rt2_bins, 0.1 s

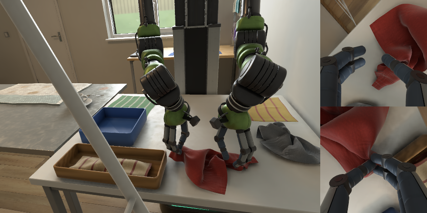R 550 -35 57, 14 0 -99, 81 -57 12, 0, tips 0 -5 145, 12 4 146, -12 5 146. L 606 123 78, 24 2 -97, -72 -67 -19, 27, tips 0 22 145, 12 -22 146, -12 -21 147. Base. Camera 1071 42 451, -88 -21 -42, -19 98 -7

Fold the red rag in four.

0 128 128 128 128 128 128 254 128 128 128 128 128 128 128 128 128 130 125 126 125 131 138 201 128 128 128 128 128 128 128 128 128 128 128 128
